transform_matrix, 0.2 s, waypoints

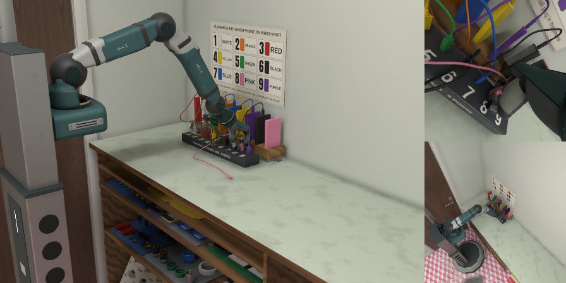R 704 -77 45, 5 -12 -99, 100 2 5, 4, tips 18 33 107, 18 59 108, 6 45 63. Base. Camera -550 -1573 732, 56 76 -32, 80 -60 -1
matrix: -0.015 0.999 0.049 0.704 0.992 0.021 -0.123 -0.077 -0.124 0.047 -0.991 0.045; gripper: 0.004; thumb: 0.018 0.033 0.107; index: 0.018 0.059 0.108; middle: 0.006 0.045 0.063
base: 0.000 0.000 0.000

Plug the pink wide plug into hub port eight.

matrix: -0.015 0.999 0.049 0.704 0.992 0.021 -0.124 -0.077 -0.125 0.047 -0.991 0.045; gripper: 0.003; thumb: 0.018 0.031 0.108; index: 0.018 0.063 0.108; middle: 0.006 0.044 0.073
